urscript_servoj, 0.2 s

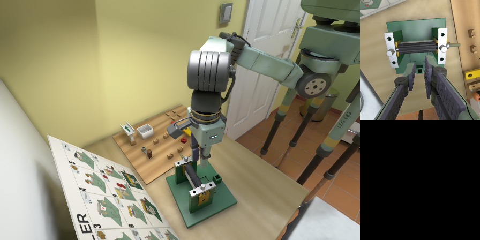R joints 23 110 -85 80 -71 99 57, 756 185 163, -2 -1 -100, 5 -100 1, 16. Torso joints 587. Base. Camera 895 455 532, -22 -75 -62, -96 29 -1
servoj([0.4009, 1.9114, -1.4848, 1.4008, -1.2367, 1.7302, 0.9921])
rq_move(222)
set_torso([0.587])
set_base([0.000, 0.000, 0.0000])

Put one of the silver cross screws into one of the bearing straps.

servoj([0.5555, 1.9044, -1.4628, 1.5451, -1.2265, 1.7035, 1.0423])
set_base([0.000, 0.000, 0.0001])
